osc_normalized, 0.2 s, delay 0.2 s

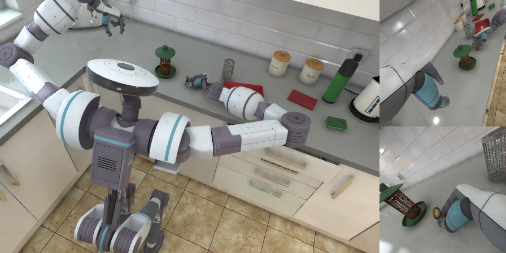R 672 -105 925, 9 86 -49, 99 -15 -8, 3, tips 22 42 153, 24 74 155, 9 56 79. L 685 328 1145, 0 -1 -100, -71 71 0, 24, tips 21 -28 154, 22 -89 155, 9 -54 93. Camera -503 -380 1958, 63 13 -76, 27 -96 6

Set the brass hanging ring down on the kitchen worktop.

[0.000, 0.000, 0.000, 0.000, 0.000, 0.000, 0.91, 0.001, -0.012, 0.003, -0.003, 0.011, 0.001, 0.000, 0.000, 0.000, 0.000, 0.000, 0.000, 0.000, 0.000, 0.000, 0.59, 0.000, 0.000, 0.000, 0.000, 0.000, 0.000, 0.000, 0.000, 0.000]
